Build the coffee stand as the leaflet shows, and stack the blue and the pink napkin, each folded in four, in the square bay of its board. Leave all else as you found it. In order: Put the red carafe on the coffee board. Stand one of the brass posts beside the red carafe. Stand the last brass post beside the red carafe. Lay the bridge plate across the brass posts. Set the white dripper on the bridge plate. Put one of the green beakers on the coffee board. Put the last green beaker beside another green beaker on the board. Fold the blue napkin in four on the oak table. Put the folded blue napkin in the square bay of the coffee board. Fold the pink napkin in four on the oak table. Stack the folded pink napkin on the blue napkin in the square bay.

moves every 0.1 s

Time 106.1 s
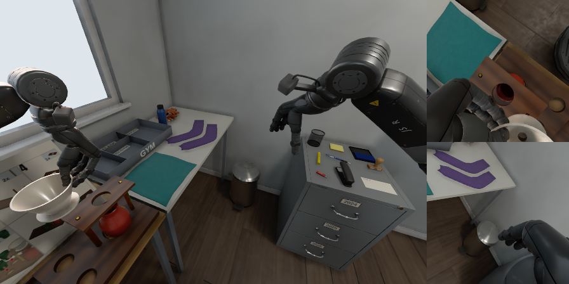C534 R550560345500600500485500599096t515488623i521606624m504606625r487607622l472604602e614554293 L415577321464578449454438436000t515461624i522448625m504448625r488453622l472451609e380543265

L533502541501496501500
L528509535500497501500
L520513524500498500500
L509515511
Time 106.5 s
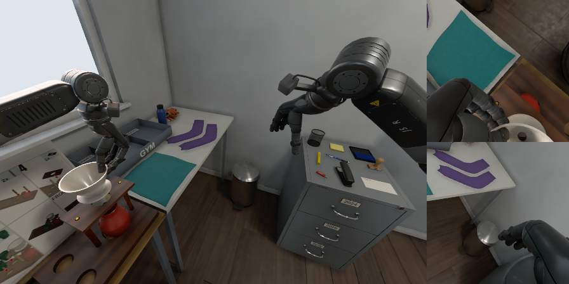C534 R550560345500600500485500599096t515488623i521606624m504606625r487607622l472604602e614554292 L425581333465578448458437435000t515461624i522448625m504448625r488453622l472451609e391541277

L501512502
L499506498
hold
hold
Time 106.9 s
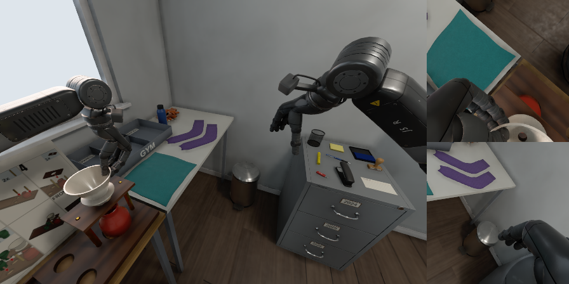C534 R550560345500600500485500599096t515488623i521606624m504606625r487607622l472604602e614554292 L425584334465578448457438435000t515461624i522448625m504448625r488453622l472451609e392543278

hold
hold
hold
L498499498
hold
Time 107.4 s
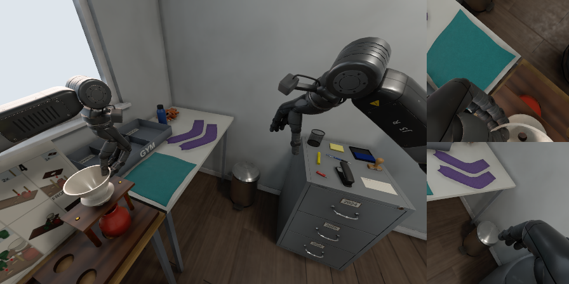C534 R550560345500600500485500599096t515488623i521606624m504606625r487607622l472604602e614554292 L425584334465578448457438435000t515461624i522448625m504448625r488453622l472451609e391543278

L499499498
hold
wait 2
L500500499
L500501500500500501500
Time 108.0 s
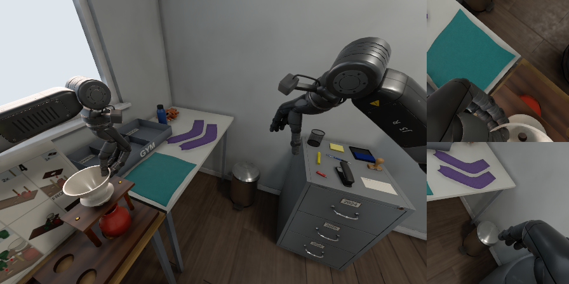C534 R550560345500600500485500599096t515488623i521606624m504606625r487607622l472604602e614554292 L425584333465578448457438435000t515461624i522448625m504448625r488453622l472451609e391543278

L500503500499500502500
L500503501499499502500
L501504501499499502500
L501504501
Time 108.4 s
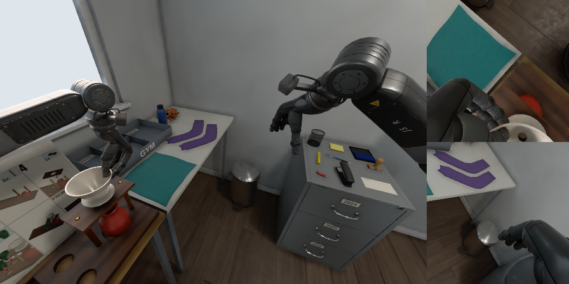C534 R550560345500600500485500599096t515488623i521606624m504606625r487607622l472604602e614554292 L425586334464577447460436435000t515461624i522448625m504448625r488453622l472451609e392543279

L500504499
L499503499500500501500
L499503499
L500504499
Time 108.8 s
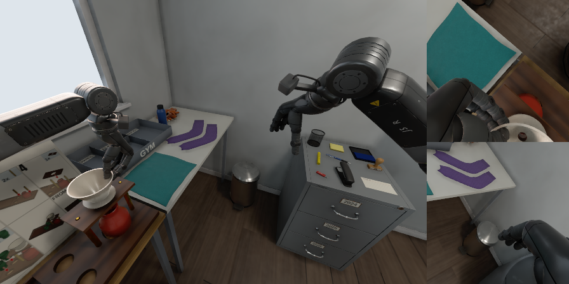C534 R550560345500600500485500599096t515488623i521606624m504606625r487607622l472604602e614554292 L425588334463576447460435435000t515461624i522448625m504448625r488453622l472451609e392544279

L500505499t503480492m500509495
L500504499
L500503499
hold
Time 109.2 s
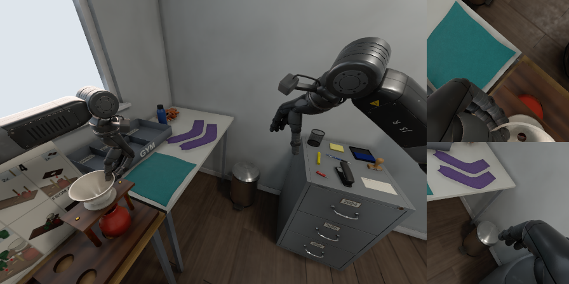C534 R550560345500600500485500599096t515488623i521606624m504606625r487607622l472604602e614554292 L425590334463576447460435435000t516462624i522448625m503449624r488453622l472451609e392545279

hold
hold
L500499499t501487496i499507498m501504498
Lt500498500i500501500m500501500
Lt500501500i500499500m500499500r500499500l500499500
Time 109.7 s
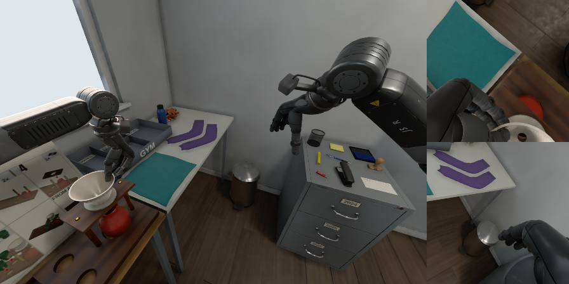C534 R550560345500600500485500599096t515488623i521606624m504606625r487607622l472604602e614554292 L425590334463576447460435435000t516462624i522447626m503449625r488453622l472451609e392546279

Li500498500m500499500r500498500l500498500
Lt500501499i500498499m500498499r500497500l500497500
Lt500502499i500497499m500497499r500497500l500497500
Lt500507500i500491500m500492500r500493500l500489500
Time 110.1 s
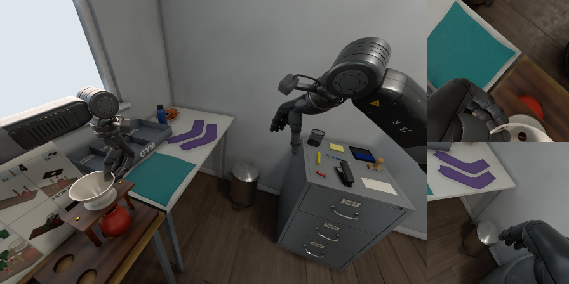C534 R550560345500600500485500599096t515488623i521606624m504606625r487607622l472604602e614554292 L425590334463576447460435435004t515464624i522445625m503446624r488450622l472448609e392546279

Lt500508501i500490501m500489501r500489500l499487500
Lt500505501i499493501l500491500
Lt500502500i499497500m501496500r500492500l500493500
Lm501499500r500494500
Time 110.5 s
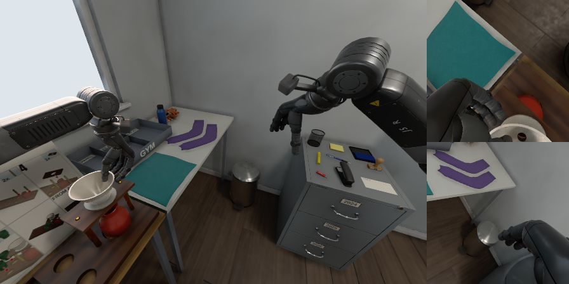C534 R550560345500600500485500599096t515488623i521606624m504606625r487607622l472604602e614554292 L425590334463576447460435435021t515471625i521435626m503435625r488439622l472436609e392545279

hold
hold
L499498498
L500496500
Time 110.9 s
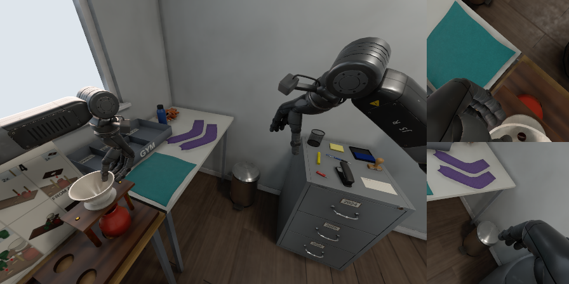C534 R550560345500600500485500599096t515488623i521606624m504606625r487607622l472604602e614554292 L425590334463576447460435435021t516471624i521435625m504435625r488435622l472433609e392545279

L503491504
L507485508502501498500
L509475509505502496500e506488502
L507470505509502493500e497486494
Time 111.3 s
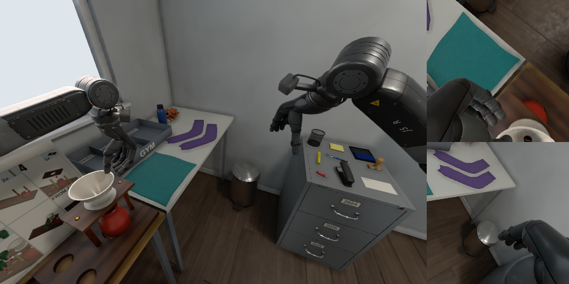C534 R550560345500600500485500599096t515488623i521606624m504606625r487607622l472604602e614554292 L427583338465580451457440433021t516471624i521435625m504435625r488435622l472433609e394543280

L502469494512503490500
L496474483514504488500
L493481478515504487500
L492485477515504487500
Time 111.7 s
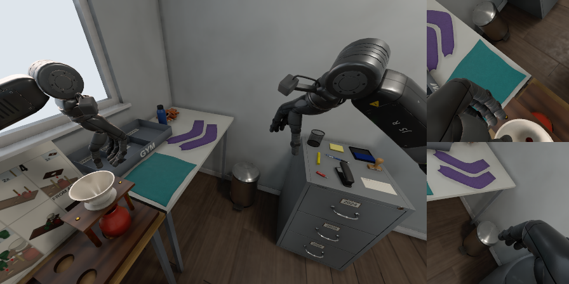C534 R550560345500600500485500599096t515488623i521606624m504606625r487607622l472604602e614554292 L427575334475591467446459426021t516471624i521435625m504435625r488435622l472433609e384542271

L492489477515504488500
L492491476515504488500
L493492474514504487500
L493493475513504488500
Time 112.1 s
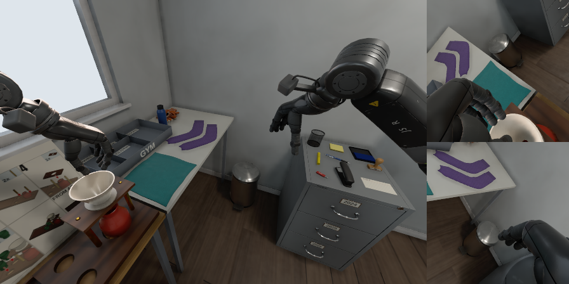C534 R550560345500600500485500599096t515488623i521606624m504606625r487607622l472604602e614554293 L425571324492599490436488424021t516471624i521435625m504435625r488435622l472433609e372547254

L494494479511503490500
L496496486508502493500
hold
L500499498
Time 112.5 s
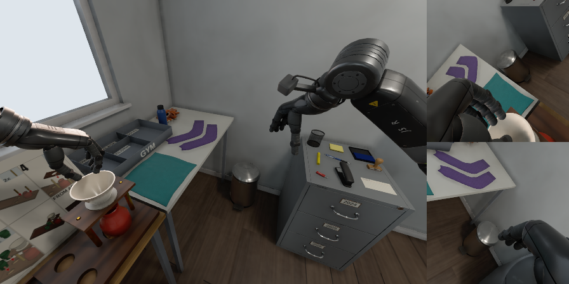C534 R550560345500600500485500599096t515488623i521606624m504606625r487607622l472604602e614554293 L424570320500600500434500425021t516471624i521435625m504435625r488435622l472433609e367551243

hold
L500499499500500500500
hold
B497502506
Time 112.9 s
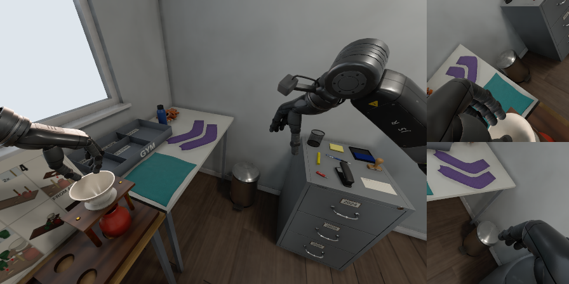C534 R550560345500600500485500599096t515488623i521606624m504606625r487607622l472604602e614554293 L423570320500600500434500425021t516471624i521435625m504435625r488435622l472433609e367551243

B491506518
B483510534
B475514548
B469517560
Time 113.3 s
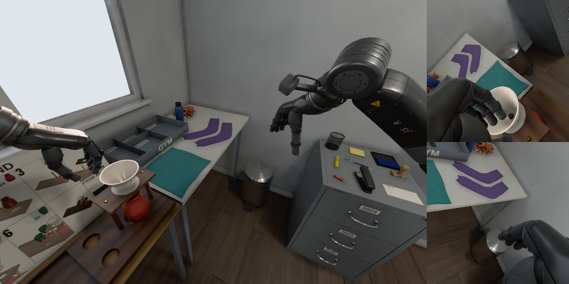C534 R550560345500600499485500599096t515488623i521606624m504606625r487607622l472604602e616554291 L423570319500600500434500425021t516471624i521435625m504435625r488435622l472433609e368551246

B464519568
B462520573
B461520574
B462520573
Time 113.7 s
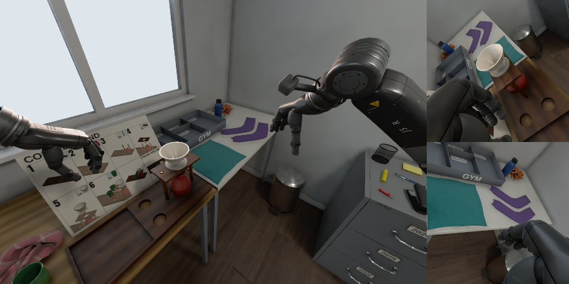C534 R550560345500600500485500599096t515488623i521606624m504606625r487607622l472604602e617554292 L423570320500600500434500425021t516471624i521435625m504435625r488435622l472433609e369551248

B465519567
B471516558
B477513545
B484509532
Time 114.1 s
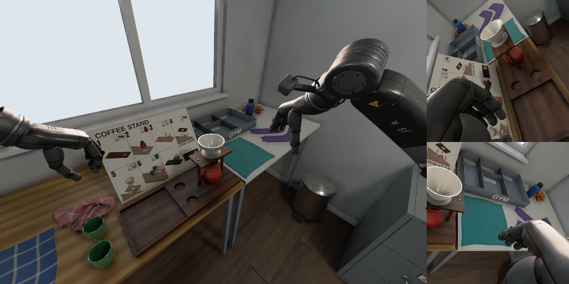C533 R550560346500600500485500599096t515488623i521606624m504606625r487607622l472604602e616554293 L424570320500600500434501425021t516471624i521435625m504435625r488435622l472433609e369551246

B492505516
hold
hold
hold
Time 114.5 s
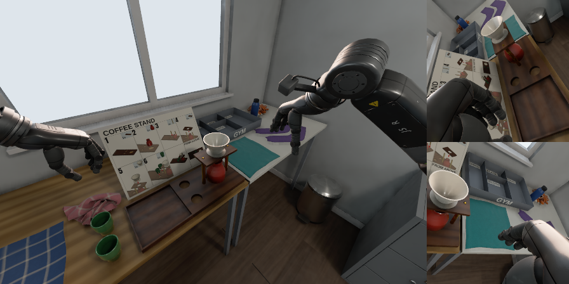C534 R550560345500600500485500599096t515488623i521606624m504606625r487607622l472604602e614554292 L423570320500600500434500425021t516471624i521435625m504435625r488435622l472433609e367551243

hold
hold
hold
hold
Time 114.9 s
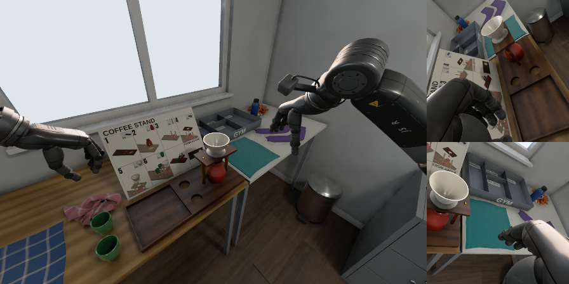C534 R550560345500600500485500599096t515488623i521606624m504606625r487607622l472604602e614554293 L423570320500600500434500425021t516471624i521435625m504435625r488435622l472433609e367551243

L501499500
hold
hold
L501509495t499504500i500496500m500496500r500496500l500496500
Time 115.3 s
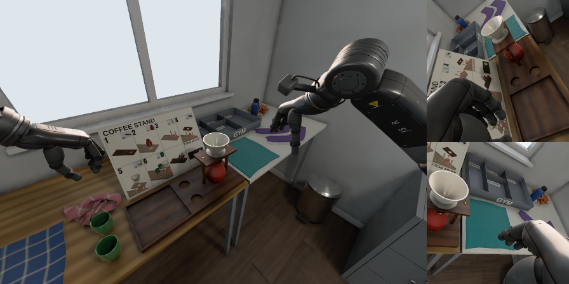C534 R550560345500600500485500599096t515488623i521606624m504606625r487607622l472604602e614554293 L423570320500600500434500425021t515471624i521435625m504435625r488435622l472433609e367551243

L501522490t499509500i500491500m500490500r500490500l500490500
L501536485t500514500i500486500m500486500r500486500l500485500
L502543482t500517500i500484500m500485500r500485500l500483500
L502548481t500518500i500483500m500484500r500483500l501487499
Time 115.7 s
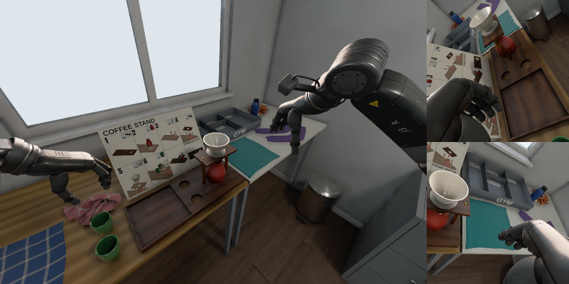C534 R550560345500600500485500599096t515488623i521606624m504606625r487607622l472604602e614554293 L424583316500600500434500425049t515485624i521421625m504421625r488421622l472417610e365555237

L502549481t500516500i500485500m500485500r500485500l501490498
L502548481r500490500
L503549481m500495500l500496499
L503549482l500497499
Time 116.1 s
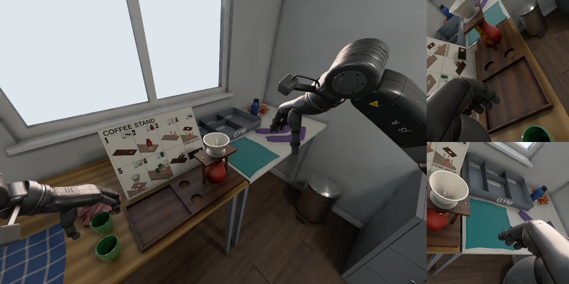C534 R550560345500600500485500599096t515488623i521606624m504606625r487607622l472604602e614554293 L425603308500600500434500425079t515501624i521406626m504407625r488406622l473406608e364560227

L502546484
L501536490
L501524495
L501512499
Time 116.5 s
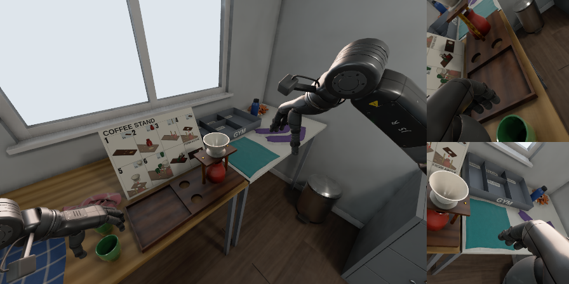C534 R550560345500600500485500599096t515488623i521606624m504606625r487607622l472604602e614554293 L425619304500600500434500425080t515501624i521406626m504406625r488405622l473404607e364563224

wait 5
L500499500
hold
hold
L501499500
hold
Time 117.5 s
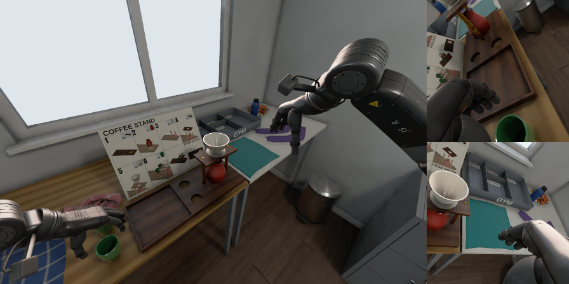C534 R550560345500600500485500599096t515488623i521606624m504606625r487607622l472604602e614554293 L425620304500600500434500425080t515501624i521406626m504406625r488405622l473404607e364563224

hold
L500505499
L500512499
L501518499
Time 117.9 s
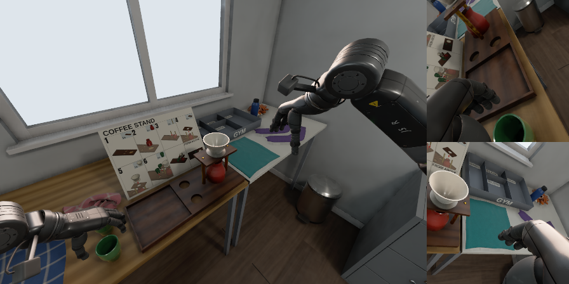C534 R550560345500600500485500599096t515488623i521606624m504606625r487607622l472604602e614554293 L425622304500600500434500425080t515501624i521406626m504406625r488405622l473404607e364563224

L501519499
L501516499e500500503
L500510499
L500504500
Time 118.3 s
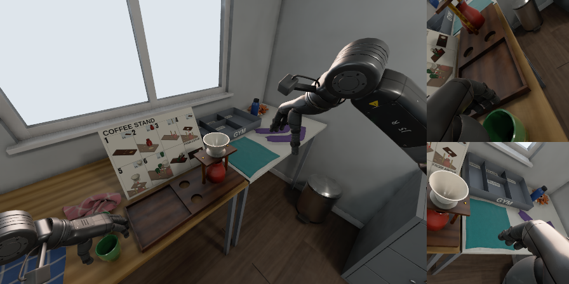C534 R550560345500600500485500599096t515488623i521606624m504606625r487607622l472604602e614554293 L426628304500600500434500425080t515501624i521406626m504406625r488405622l473404607e364564226

hold
hold
hold
Lt500495500i500504500m500505500r500504500l500504502
hold
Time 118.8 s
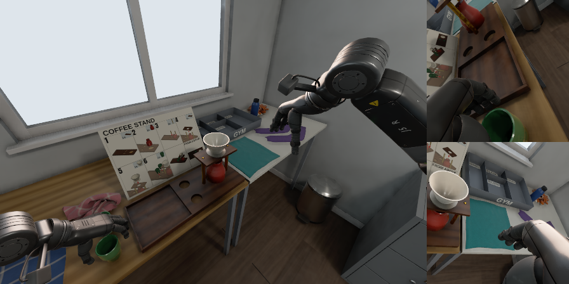C534 R550560345500600500485500599096t515488623i521606624m504606625r487607622l472604602e614554293 L426629304500600500434500425075t515499624i521408626m504409625r488408622l473407608e364564226

Lt500495500i500504500m500505500r500504500
Lt500495500i500504500m500505500r500504500l500504501
Lt500495500i500504500m500505500r500504500l500507501
Lt500496500i500505500m500505500r500505500
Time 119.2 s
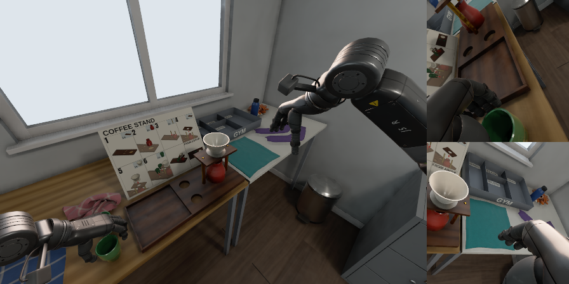C534 R550560345500600500485500599096t515488623i521606624m504606625r487607622l472604602e614554293 L426629304500600500434500425064t515493624i521413625m504415625r488413622l473414609e364564226

Lt500496500i500505500m500505500r500505500l500505500
Lt500496500i500505500m500505500r500505500l500504500
Lt500496500i500505500m500505500r500505500l500504500
Lt500496500i500505500m500505500r500505500l500504500
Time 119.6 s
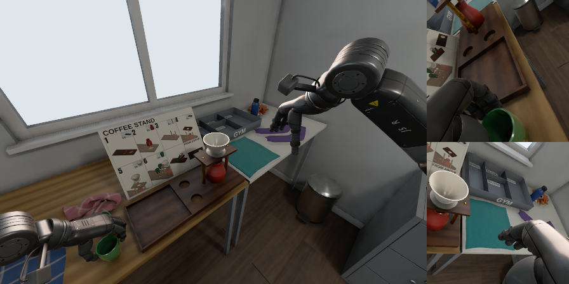C534 R550560345500600500485500599096t515488623i521606624m504606625r487607622l472604602e614554293 L426629304500600500434500425054t515489624i521420626m504421625r488419622l473419609e364564226

Lt500501500i500505500m500505500r500505500l500504500
Li500505500m500500499r500505500l500504500
Li500505500m500499500r500505500l500504500
Lt500498500i500501500m500501500r500505500l500504500
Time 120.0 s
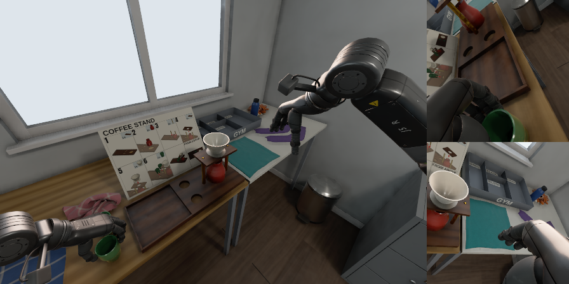C534 R550560345500600500485500599096t515488623i521606624m504606625r487607622l472604602e614554293 L426629304500600500434500425054t515491624i521424626m504421625r488425622l473424609e364564226

Lt500492500i500502500m500503500
Lt501486499i500505499m500505499
Lt501484499i500508499r500501500
Lm500505499
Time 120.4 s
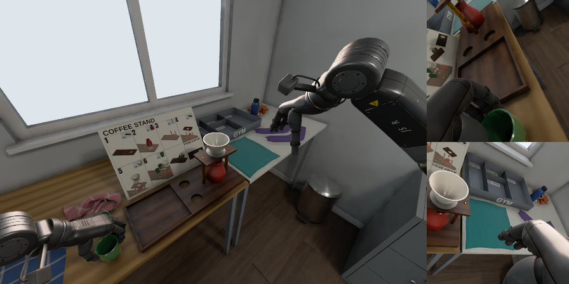C534 R550560345500600500485500599096t515488623i521606624m504606625r487607622l472604602e614554293 L426629304500600500434500425050t516488624i521424626m504422625r488428622l472426609e364564226

L500495500t500484498i499509498m500507499r500502500l500502500
L500490500
L503482504500498500500
L509475512500495500500i500509499
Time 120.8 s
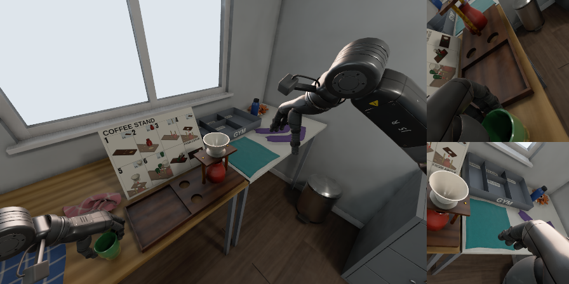C534 R550560345500600500485500599096t515488623i521606624m504606625r487607622l472604602e614554293 L426624305500600500435500424050t515488624i521424625m504423626r488429622l472428609e364563226

L517474524500491500500
L525478535500488500500
L530484543500485500500
L532486547500484500500
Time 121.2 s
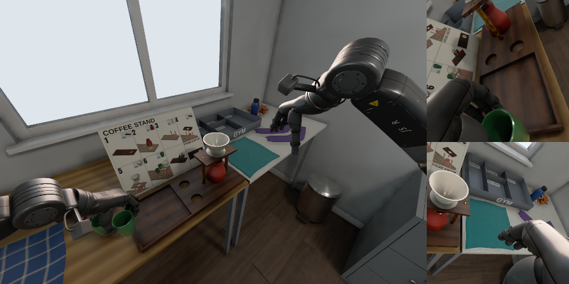C534 R550560345500600500485500599096t515488623i521606624m504606625r487607622l472604602e614554293 L434617317500600500447500415050t515488624i521424625m504423626r488429622l472428609e367564241

L532489547500483500500
L531491546501483501500e527500556
L531495546501484501500
L532497546501484500500
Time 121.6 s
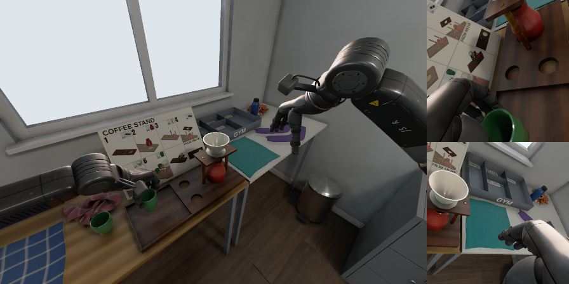C534 R550560345500600500485500599096t515488623i521606624m504606625r487607622l472604602e614554293 L447614336500600499468499405050t515488624i521424625m504423626r488429622l472428609e377565264

L532499546501484500500
L532500547501483500500
L531500547501483501500
L532500547501483501500e551498539
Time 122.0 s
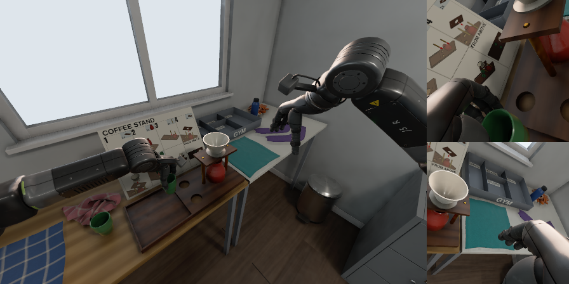C534 R550560345500600500485500599096t515488623i521606624m504606625r487607622l472604602e614554292 L460614355500600499490499400050t515488624i521424625m504423626r488429622l472428609e394567282

L529502543501484500500
L525508536501485500500
L516514524501487500500
L506516511500491501500
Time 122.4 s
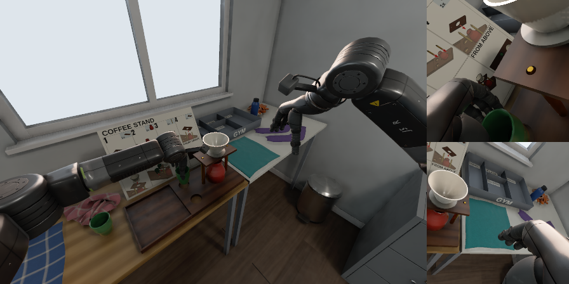C534 R550560345500600500485500599096t515488623i521606624m504606625r487607622l472604602e613554292 L470618371500600500513500401050t515488624i521424625m504423626r488429622l472428609e412567293

L499513502
L498506499501499500500
hold
hold
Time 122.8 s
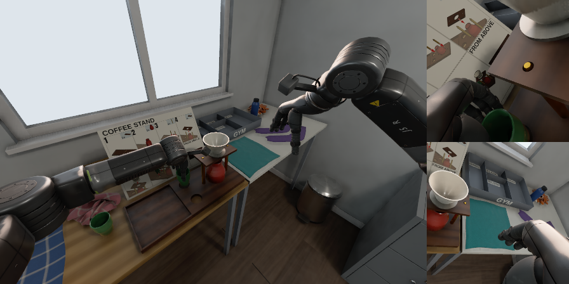C534 R550560345500600500485500599096t515488623i521606624m504606625r487607622l472604602e614554292 L470621371500600500515500401050t515488624i521424625m504423626r488429622l472428609e414569294

hold
hold
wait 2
L498499498
hold
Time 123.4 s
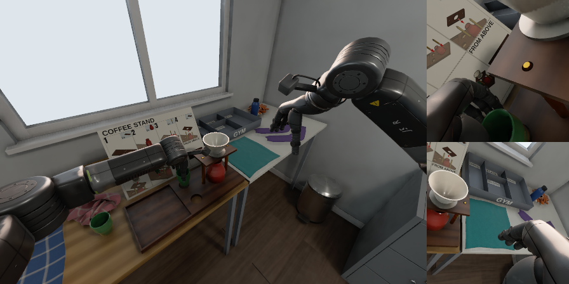C534 R550560345500600500485500599096t515488623i521606624m504606625r487607622l472604602e614554292 L470621371500600500515500401050t515488624i521424625m504423626r488429622l472428609e414569293

hold
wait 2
L499499499
L499500500
L499502500t499485498m501507498
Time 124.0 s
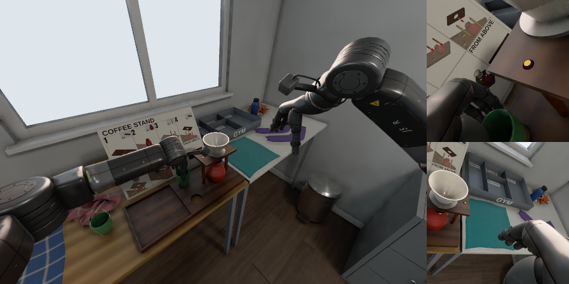C534 R550560345500600500485500599096t515488623i521606624m504606625r487607622l472604602e614554292 L470621371500600500515500401050t515488624i521424625m504423626r488429622l472428609e414570293

L499504500
L499505500
L499504500
L499503499
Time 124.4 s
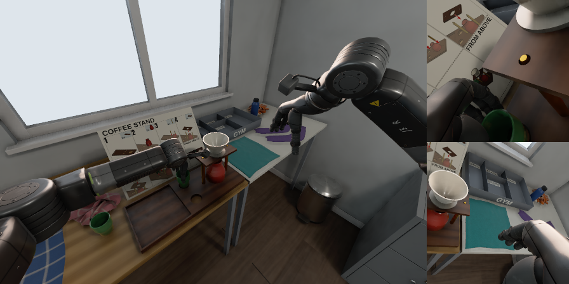C534 R550560345500600500485500599096t515488623i521606624m504606625r487607622l472604602e614554292 L470624372500600500515500401050t515489624i521424625m504423625r488429622l472428609e414571293

L499503499
L499504499
L500504499
L500504499
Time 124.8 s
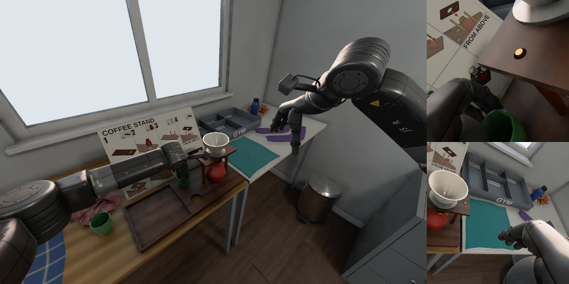C534 R550560345500600500485500599096t515488623i521606624m504606625r487607622l472604602e614554292 L470626372500600500515500401050t514489624i521424625m504423625r488429622l472428609e414572293

L500504499
L499504499
L499502498
L499500498t501484499
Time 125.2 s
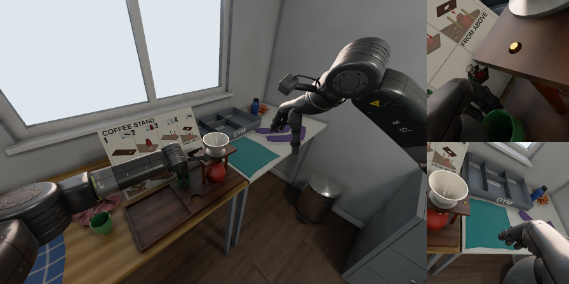C534 R550560345500600500485500599096t515488623i521606624m504606625r487607622l472604602e614554292 L470627372500600500515500401050t514488624i521424625m504423625r488429622l472428609e415573293

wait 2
Lt501492499i499504499m500503499
Lt500500499i500501500m500501500
Lt500501500i500499500m500499500r500499500l500499500
Lt500502500i500499500m500498500r500498500l500498500
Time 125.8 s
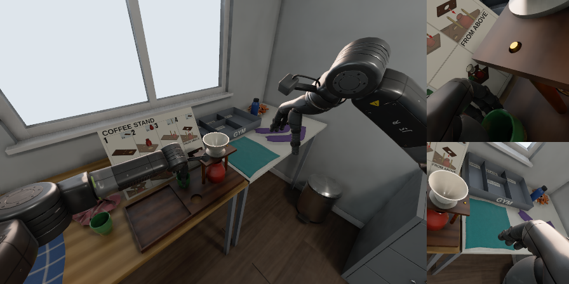C534 R550560345500600500485500599096t515488623i521606624m504606625r487607622l472604602e614554292 L470627371500600500515500401053t515490624i521423626m504422625r488429622l472428609e414573293

Lt500502500i500498500m500498500r500497500l500497500
Lt500502500i500497500m500497500r500496500l500496500
Lt500506500i500489500m500492500r500488500l500487500
Lt500511500i500485500m500487500r500485501l500482499
Lt500508500m500488500r500482500l501485498
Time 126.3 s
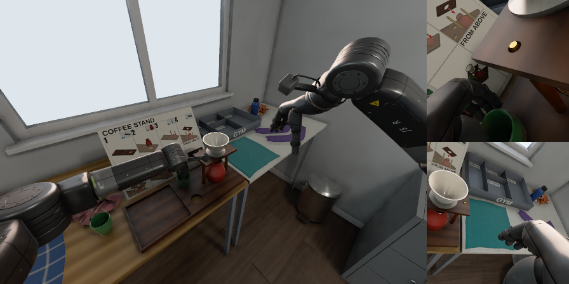C534 R550560345500600500485500599096t515488623i521606624m504606625r487607622l472604602e614554292 L470628371500600500515500401070t515497624i521412626m504413625r488417622l472414609e414573293

Lr500488499
Ll500496498
hold
hold
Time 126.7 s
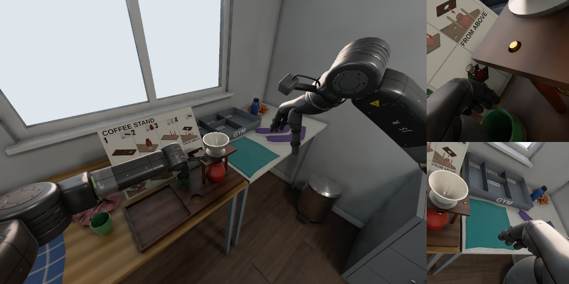C534 R550560345500600500485500599096t515488623i521606624m504606625r487607622l472604602e614554292 L470628371500600500515500401080t515501624i521406626m504406625r488405621l473407608e414573293

hold
L499494499l499497499
L499486499e500491502
L493478495e492486499
